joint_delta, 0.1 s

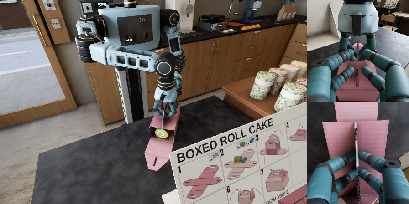R joints 86 13 -94 63 -92 84 3, 561 -60 87, 0 0 -100, -68 -74 0, 2, tips 19 -10 130, 19 8 129, -19 8 129, -19 -8 130. L joints 1 14 -29 121 -159 38 -97, 502 -10 135, 74 -63 -26, -65 -76 1, 14, tips 19 15 131, 19 -15 131, -19 -15 131, -19 15 131. Torso joints 727. Base. Camera 1009 -309 522, -74 32 -59, 43 90 -4

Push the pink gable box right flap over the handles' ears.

R500499500497501501498499t500499500i500500500m500499500r500501500 L509493496485499496499501t500499500i500500500m500499500r500500500 B500500500
